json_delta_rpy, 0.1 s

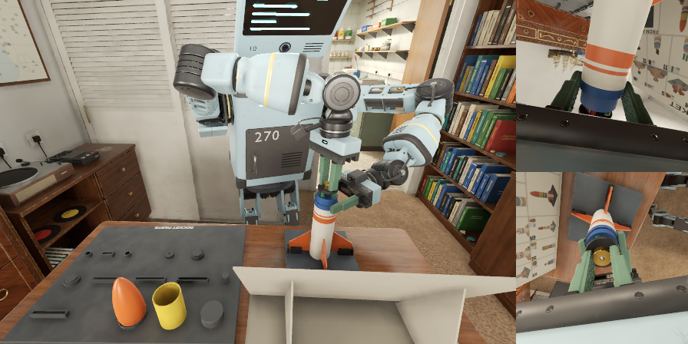R 470 -3 242, 0 1 -100, -98 -20 0, 23. L 470 -1 187, 18 -97 -17, 98 18 0, 55. Base. Camera 910 -275 521, -87 20 -45, 23 97 -2

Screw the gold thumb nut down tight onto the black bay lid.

{"right": {"position": {"x": -0.5, "y": -0.1, "z": 0.0}, "rotation": {"roll": -0.1, "pitch": -0.2, "yaw": -0.1}, "grip": 0.18}, "left": {"grip": 0.45}}
